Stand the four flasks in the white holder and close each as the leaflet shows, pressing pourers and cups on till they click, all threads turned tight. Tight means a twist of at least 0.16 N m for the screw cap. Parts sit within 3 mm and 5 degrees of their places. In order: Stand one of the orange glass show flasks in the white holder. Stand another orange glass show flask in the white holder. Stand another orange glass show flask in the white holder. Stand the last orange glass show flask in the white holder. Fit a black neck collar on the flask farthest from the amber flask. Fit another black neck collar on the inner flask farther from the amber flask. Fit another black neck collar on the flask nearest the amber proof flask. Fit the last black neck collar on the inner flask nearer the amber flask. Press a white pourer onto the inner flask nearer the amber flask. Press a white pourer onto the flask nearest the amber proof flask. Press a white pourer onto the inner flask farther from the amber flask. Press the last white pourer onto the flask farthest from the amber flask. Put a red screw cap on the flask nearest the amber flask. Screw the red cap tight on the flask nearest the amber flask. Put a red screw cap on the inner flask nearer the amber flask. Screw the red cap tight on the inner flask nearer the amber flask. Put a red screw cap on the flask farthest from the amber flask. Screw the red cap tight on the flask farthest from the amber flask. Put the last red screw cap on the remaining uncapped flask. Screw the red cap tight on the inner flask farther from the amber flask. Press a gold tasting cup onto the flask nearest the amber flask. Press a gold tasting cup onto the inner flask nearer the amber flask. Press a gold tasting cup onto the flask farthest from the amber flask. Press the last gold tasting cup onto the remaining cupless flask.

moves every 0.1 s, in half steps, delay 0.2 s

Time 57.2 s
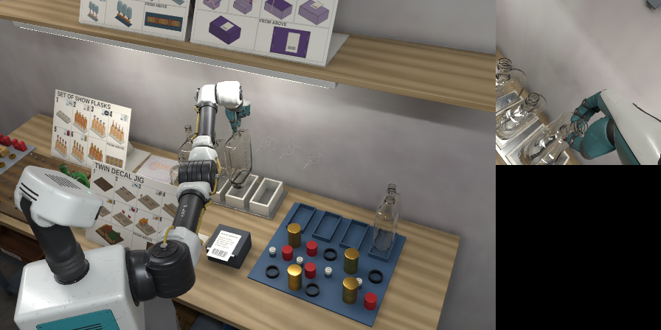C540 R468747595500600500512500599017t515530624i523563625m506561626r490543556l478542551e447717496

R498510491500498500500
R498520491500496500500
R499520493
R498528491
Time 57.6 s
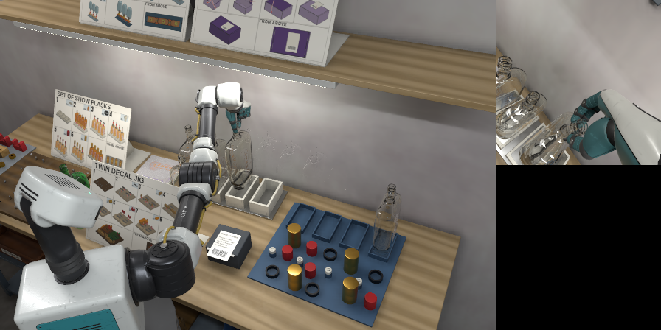C540 R468750595500600499511501599017t515531624i523563625m506562626r490543556l478542551e447719495

R498534494
R498538494
R498536494
R496530493
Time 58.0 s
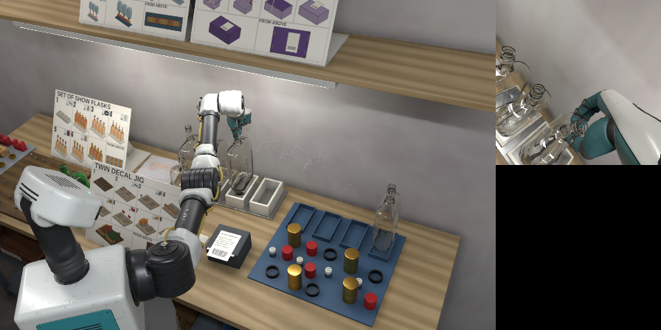C540 R468756595500600499510501600017t515530624i523563625m506562626r490543556l478542551e448724495

R498518494
R498504494
hold
hold
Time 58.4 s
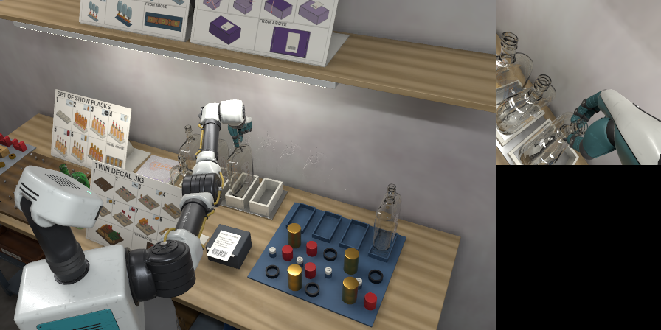C540 R468764595500600499510501600016t515530624i523563625m506561626r490543556l478542551e448727494

hold
R498498494t501521493i499490497m500489496
Rt500507498i499497499m500496499
R498498494t500499500i500501500m500501500
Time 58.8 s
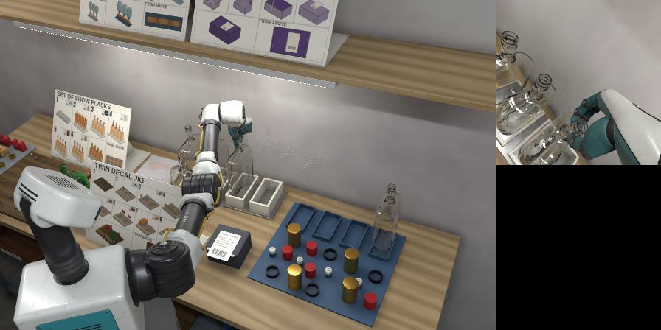C540 R468764595500600500510500600017t515530624i523563625m506561626r490543556l478542551e448727494

Rt500497500i500503500m500503500
Rt500496500i500505500m500505500
Rt500490499i500513500m500514499r500498504l501498503
Rt499490499i500509500m500511499r500499504l500499503
